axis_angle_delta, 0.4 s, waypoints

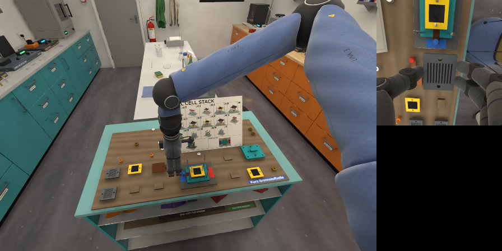R 549 29 157, 0 1 -100, -100 -8 0, 51, tips 0 -37 176, 15 37 178, -15 37 178. Base. Head -4 42. Camera 141 -9 755, 74 -5 -67, -6 -100 0

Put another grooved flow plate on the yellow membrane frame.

position: 1.8 -9.0 2.5; rotation: -0.94 0.33 -0.05 0.5; gripper: 3.6; thumb: 0.0 1.0 -0.2; index: 0.0 -0.8 -0.1; middle: 0.0 -0.8 -0.1
base: 0.0 0.0 0.0
head: -0.1 0.0
